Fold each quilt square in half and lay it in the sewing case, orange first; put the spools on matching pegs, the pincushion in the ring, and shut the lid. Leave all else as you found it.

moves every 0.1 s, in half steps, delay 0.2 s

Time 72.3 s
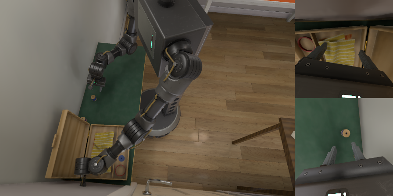C565 R422765387476596489403477508048e477728455 L434774262500600500406500533101e496704302

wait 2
L500514500
L500532500500500497500
L499544502
L499546502500500497500
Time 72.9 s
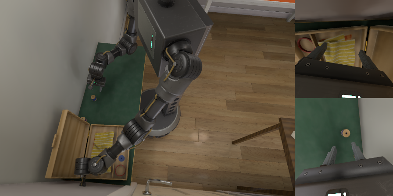C565 R422765387476596489403477508048e477728455 L434776262500600500406500534101e496704301

L500538500
L500526500498500499500
L500520500
L499518502
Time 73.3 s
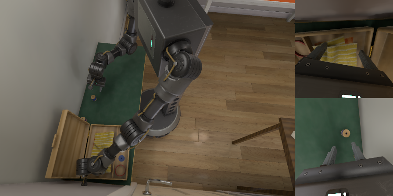C565 R422765387476596489403477508048e477728455 L434784262502600500406502534101e493700300

L500512500
hold
L502502501500500500494
hold
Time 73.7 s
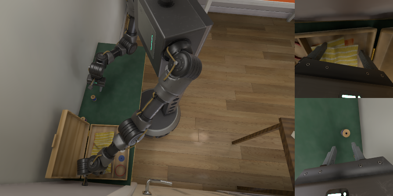C565 R422765387476596489403477508048e477728455 L434787262502600499406502534101e491698299

hold
L502502501500500500497
L502502501500500500490
hold
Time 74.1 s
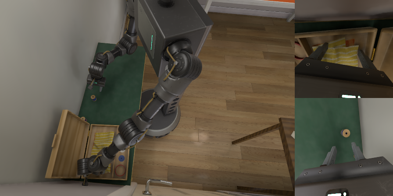C565 R422765387476596489403477508048e477728455 L434787262502600499406502534092e491699299

L500502500500500500509
hold
hold
hold
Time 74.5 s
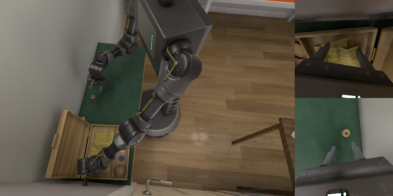C565 R422765387476596489403477508048e477728455 L434787262502600499406502534086e491699299

L499502502500500500491
hold
hold
L500500500500500503503
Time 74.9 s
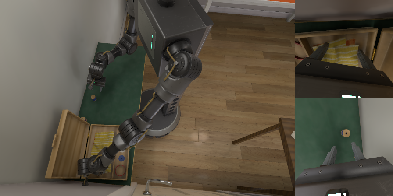C565 R422765387476596489403477508048e477728455 L434787262502600499406502534090e491699299

L500498500502500507500
L500498500502500507500
L501498498502500507500
hold
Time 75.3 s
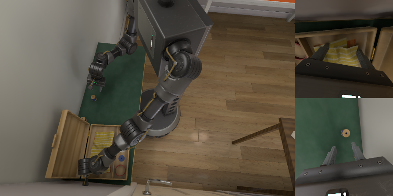C565 R422765387476596489403477508048e477728455 L434786262500600500406500534088e492700300

L500500500502500501490
L500500500502500501500
L498500499502500501490
L500500500499500502490
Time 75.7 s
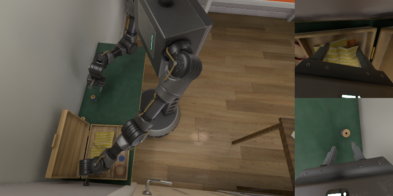C565 R422765387476596489403477508048e477728455 L434786262498600501406498534080e494701300

hold
hold
L500498500500500500512
L500488500500500497500
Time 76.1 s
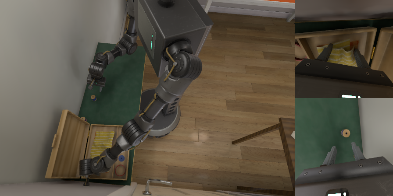C565 R422765387476596489403477508048e477728455 L434786262497600501406497534068e495702300

L500472500499500494500
L497454500e504502498
L500442500e507506501
L501446498
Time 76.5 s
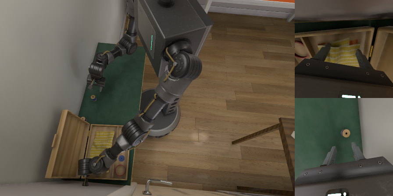C565 R422765387476596489403477508048e477728455 L434783262499600500406499534080e495702300

L503458500
L502478501
hold
hold
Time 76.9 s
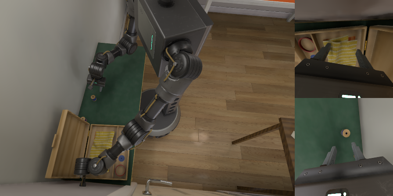C565 R422765387476596489403477508048e477728455 L434773262499600500406499534080e496703301

hold
L498506499499494502500
L500514497500488503500
L501520496501484506500
L501522496502484507500
